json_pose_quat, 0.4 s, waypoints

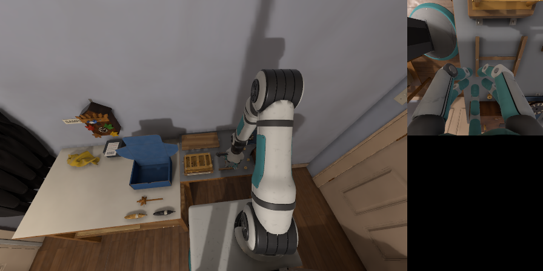R 455 -50 969, 0 0 -100, 58 -82 0, 27, tips 0 -21 146, 20 -7 146, 13 18 147, -13 17 147, -20 -7 147. Base. Camera 18 178 1829, 62 -7 -78, -11 -99 0
{"arm": {"position": [0.455, -0.050, 0.969], "rotation": [0.002, -0.953, -0.304, 0.000], "gripper": 0.027, "thumb": [0.000, -0.021, 0.146], "index": [0.020, -0.007, 0.146], "middle": [0.013, 0.018, 0.147], "ring": [-0.013, 0.017, 0.147], "little": [-0.020, -0.007, 0.147]}, "base": [0.000, 0.000, 0.000]}

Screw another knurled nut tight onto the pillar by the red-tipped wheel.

{"arm": {"position": [0.452, -0.106, 0.951], "rotation": [-0.001, -0.792, -0.610, 0.003], "index": [0.021, -0.006, 0.147], "ring": [-0.013, 0.018, 0.147]}}
